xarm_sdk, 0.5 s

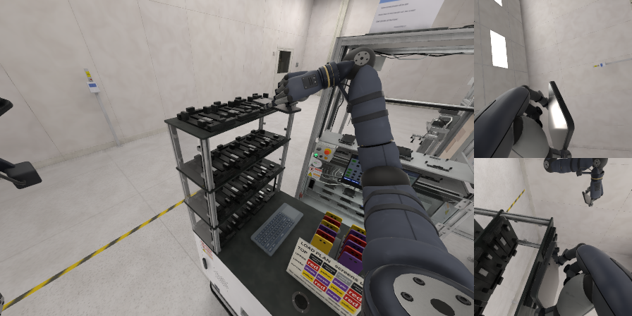R 536 -414 698, 82 11 -56, -10 99 5, 47, tips 15 4 125, 15 89 125, 6 45 63, -11 43 56, -22 42 51. L 558 238 777, 64 75 -18, -74 52 -43, 47, tips 15 -5 124, 16 -88 125, 6 -45 63, -10 -43 56, -22 -42 51. Base. Head -29 32. Camera 129 -44 822, 75 -41 -52, -48 -88 0
right.set_servo_cartesian([536.4, -413.6, 697.9, 175.0, 55.7, -178.5])
right.set_gripper_position(419)
right.move_thumb(15.1, 4.5, 124.6)
right.move_index(15.4, 88.8, 125.4)
right.move_middle(6.3, 44.7, 63.1)
right.move_ring(-10.5, 42.6, 55.9)
right.move_little(-22.1, 42.0, 50.9)
left.set_servo_cartesian([557.9, 238.2, 776.5, -112.5, 62.3, -60.5])
left.set_gripper_position(414)
left.move_thumb(14.9, -4.8, 124.5)
left.move_index(15.5, -88.5, 125.0)
left.move_middle(6.5, -44.6, 62.9)
left.move_ring(-10.3, -42.8, 56.0)
left.move_little(-22.0, -42.3, 50.8)
base.move(0.0, 0.0, 0.0)
head.move(-28.5, 31.5)

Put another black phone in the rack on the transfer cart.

right.set_servo_cartesian([628.7, -365.6, 703.6, 179.9, 53.7, -167.5])
right.set_gripper_position(285)
right.move_thumb(16.1, 31.2, 122.6)
right.move_index(16.5, 62.2, 122.8)
right.move_middle(6.3, 44.8, 63.1)
right.move_ring(-10.7, 42.8, 55.5)
right.move_little(-21.7, 42.0, 51.1)
left.set_servo_cartesian([557.9, 239.4, 777.0, -112.5, 62.2, -60.5])
left.set_gripper_position(283)
left.move_thumb(16.4, -33.5, 121.4)
left.move_index(17.0, -63.2, 122.2)
left.move_middle(6.5, -44.7, 62.9)
left.move_ring(-10.6, -42.3, 55.6)
left.move_little(-21.7, -42.3, 50.8)
base.move(0.1, 0.0, 0.0)
head.move(-28.4, 31.5)
